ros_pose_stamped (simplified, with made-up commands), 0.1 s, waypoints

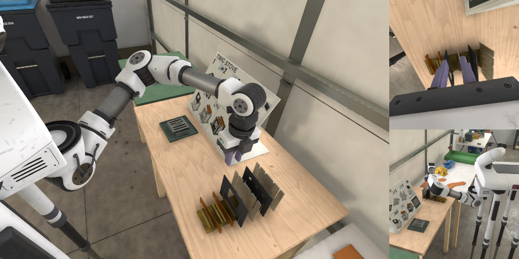R 613 -275 162, 1 3 -100, 94 -35 0, 26. Base. Camera 230 -477 653, 54 52 -67, 70 -71 2
pose: {position: {x: 0.6132, y: -0.2750, z: 0.1619}, orientation: {x: -0.821, y: -0.571, z: -0.013, w: 0.010}}
gripper: {position: 0.0262}
base: {forward: 0.0000, left: 0.0000, turn_left: 0.000}

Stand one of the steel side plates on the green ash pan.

pose: {position: {x: 0.6062, y: -0.3061, z: 0.1599}, orientation: {x: -0.814, y: -0.579, z: -0.031, w: 0.024}}
gripper: {position: 0.0256}
base: {forward: 0.0000, left: 0.0001, turn_left: 0.000}
